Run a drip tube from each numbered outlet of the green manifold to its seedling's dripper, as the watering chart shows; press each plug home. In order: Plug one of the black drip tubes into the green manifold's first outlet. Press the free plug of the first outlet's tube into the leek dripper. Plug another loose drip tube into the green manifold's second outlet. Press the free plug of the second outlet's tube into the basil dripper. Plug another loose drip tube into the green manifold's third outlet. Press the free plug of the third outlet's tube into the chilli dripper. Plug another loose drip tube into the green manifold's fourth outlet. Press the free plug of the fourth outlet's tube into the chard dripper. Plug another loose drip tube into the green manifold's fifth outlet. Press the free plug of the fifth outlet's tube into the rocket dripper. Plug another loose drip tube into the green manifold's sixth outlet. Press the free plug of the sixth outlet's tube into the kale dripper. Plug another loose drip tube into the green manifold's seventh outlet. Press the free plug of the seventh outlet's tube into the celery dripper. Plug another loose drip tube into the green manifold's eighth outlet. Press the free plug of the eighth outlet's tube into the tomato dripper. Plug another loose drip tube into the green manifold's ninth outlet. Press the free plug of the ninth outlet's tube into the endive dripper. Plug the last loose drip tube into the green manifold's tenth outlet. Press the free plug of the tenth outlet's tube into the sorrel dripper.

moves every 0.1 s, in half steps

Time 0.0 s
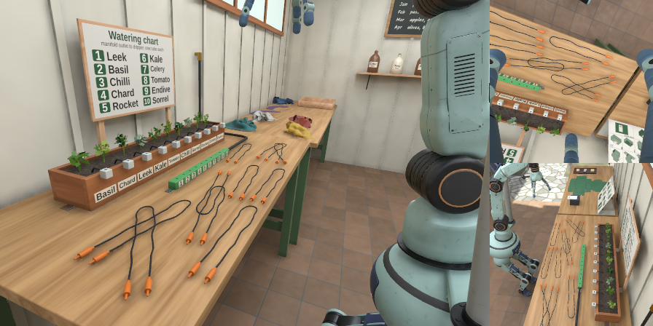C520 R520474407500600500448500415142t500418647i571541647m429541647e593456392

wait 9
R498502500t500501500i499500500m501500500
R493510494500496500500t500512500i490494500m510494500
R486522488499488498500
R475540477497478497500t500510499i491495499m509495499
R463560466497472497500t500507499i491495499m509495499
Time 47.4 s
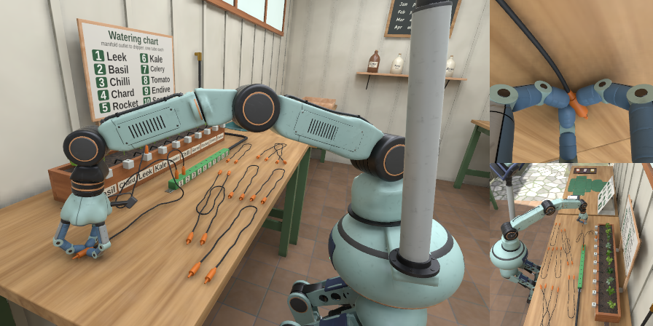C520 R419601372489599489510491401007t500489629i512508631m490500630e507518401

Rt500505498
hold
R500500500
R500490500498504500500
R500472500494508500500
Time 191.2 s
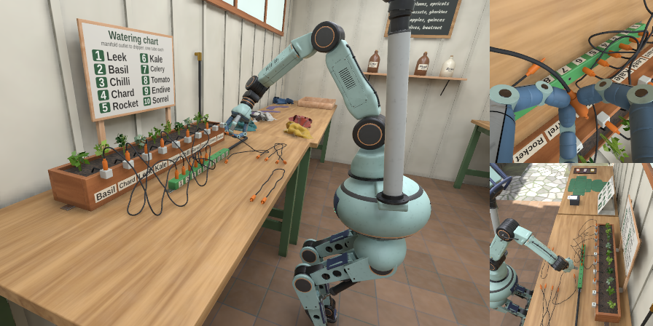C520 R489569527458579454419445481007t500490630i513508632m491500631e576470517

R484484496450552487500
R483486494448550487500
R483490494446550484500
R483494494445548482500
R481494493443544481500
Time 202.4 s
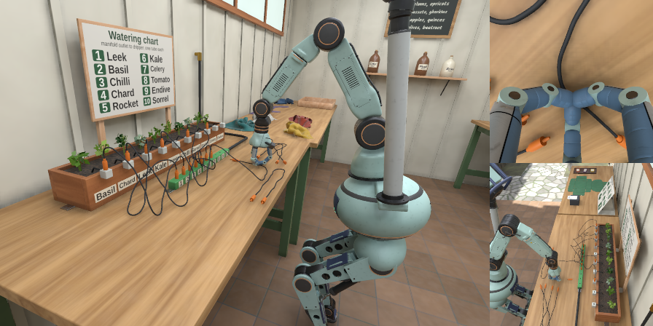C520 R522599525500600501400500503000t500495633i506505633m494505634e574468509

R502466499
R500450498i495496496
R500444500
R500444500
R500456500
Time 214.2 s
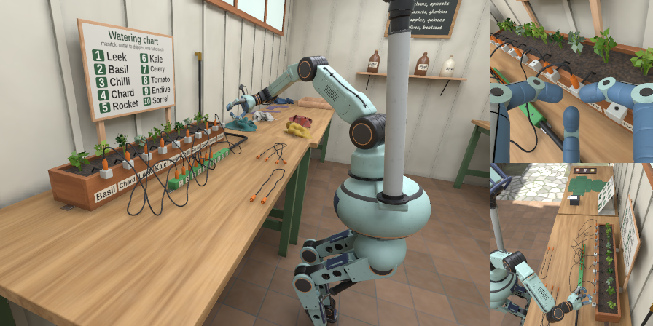C520 R485552596417535456489567574020t500482633i516509633m485509633e575497555

R540446471569482487500
R533470428566470484500
R530490396558464482500
R528502381552460482500
R527510377548456483500
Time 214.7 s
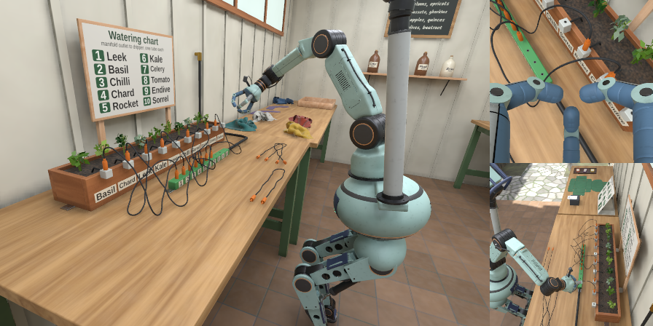C520 R494548573436567464469521593020t500482633i516509633m485509633e582473533

R527514379543452486500
R526514381540448489500
R524516382537446491500
R524518382537444493500
R524518382534442496500
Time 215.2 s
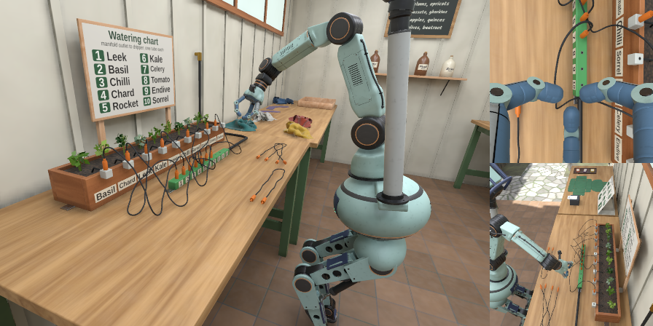C520 R502553541458585467429492570020t500482633i516509633m485509633e589462513

R524518380533438498500
R524520380531434500500
R522520382529432501500
R521522384528430503500
R520522388525430506500
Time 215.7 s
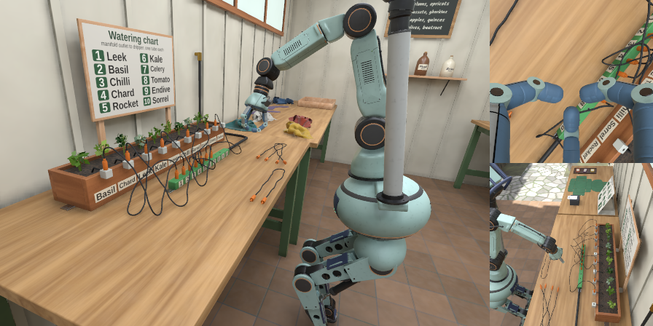C520 R509559509475593473403477510020t500482633i516509633m485509633e596458502

R519522391523430508500
R517524391523428508500
R516526395520428509500
R516528395518428509500
R516530397518428511500
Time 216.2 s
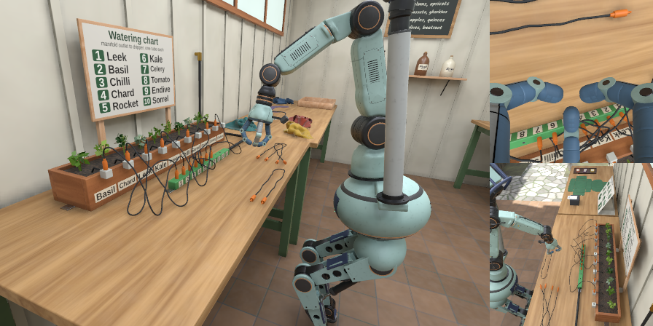C520 R514566479484596479422475443020t500482633i516509633m485509633e597457498

R515532399518428511500
R519534400516428510500
R523540403514428510500
R526546407514426510500
R527554412514428510500
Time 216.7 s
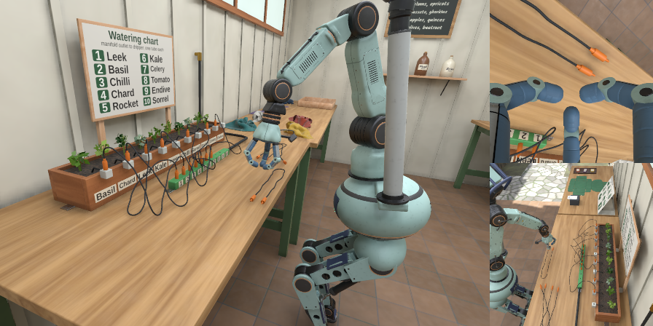C520 R520577453486598485480483404020t500482633i516509633m485509633e590459492

R523560427513436505500
R518564445510448502500
R510552468506466500500
R505536487504482499500
R501518496
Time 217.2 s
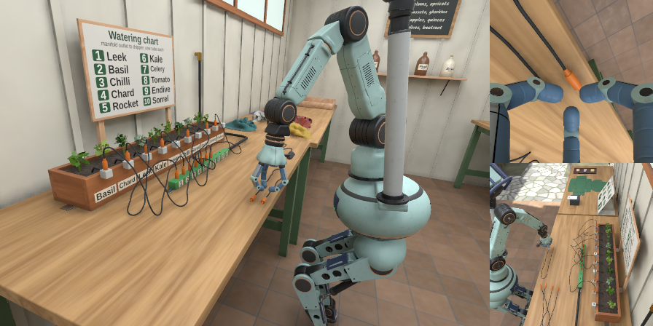C520 R523591443490599489515490402020t500482633i516509633m485509633e579464484

R500506500500498500500
hold
hold
R499518504t500496500i504502500m496502500
R497538505
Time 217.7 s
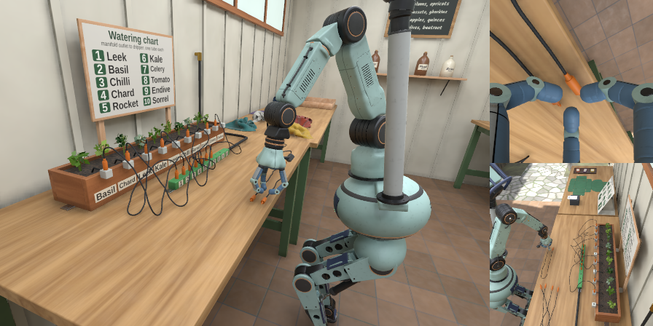C520 R523593443490599488515490402024t500480633i517510633m483510633e578465483

R495548503
R496544499
R498528500
R500508500
hold
Rt500498502
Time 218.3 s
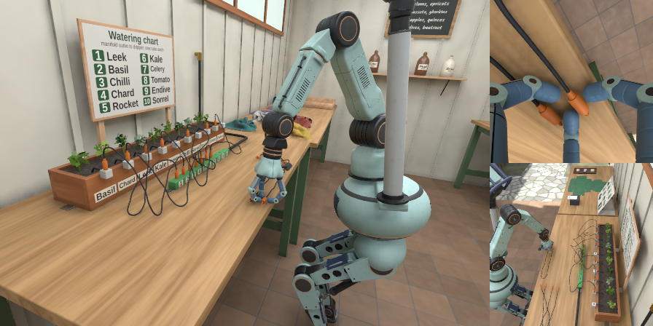C520 R522600443490599489515490402028t500479631i519511632m481511633e572469481

Rt500504502i497498501m504498500
hold
R500504498500500500500i496497500m504497500
Rt500503501i496497500m505497500
Rt500503501i496497500
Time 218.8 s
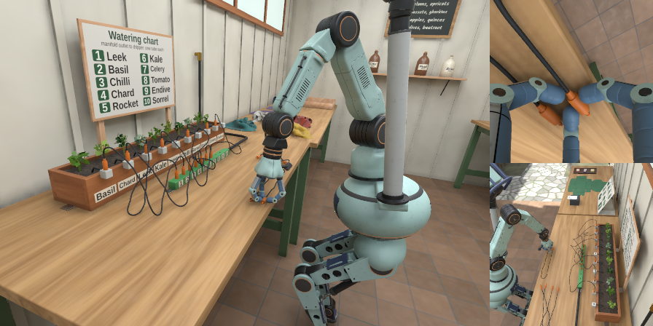C520 R522600443490599489515491402016t500484632i515508632m486508633e572469481

R500504500i498499501m505498500
Rt500503500i501501500m500501499
Rt500502498i495497497m506497496
Rt500505497i490494494m511494493
Rt500507495i486492491m514492490
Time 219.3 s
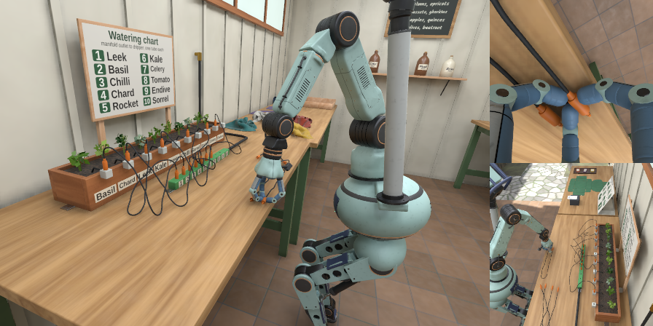C520 R522601443490599489515490402010t500488631i513507631m489504631e572469481

Rm512494492
Rm512497492
Rt500506497
Rm511499493
Ri487492492
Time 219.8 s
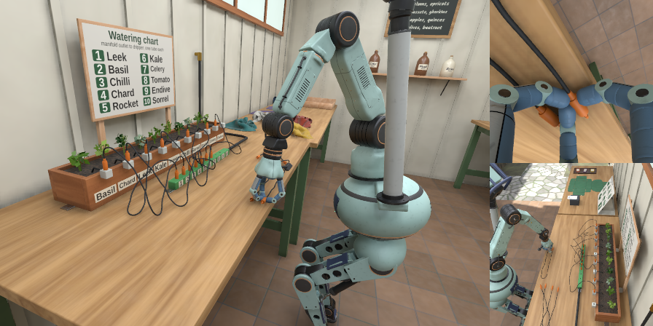C520 R522601443490599489515490402007t500490630i512508631m490501630e572469481

R498500500500502500500
R498488500498506500500
R498472501496514499500
R496448509490532498500t500503499i490493495m508500496
R493430519485550494500
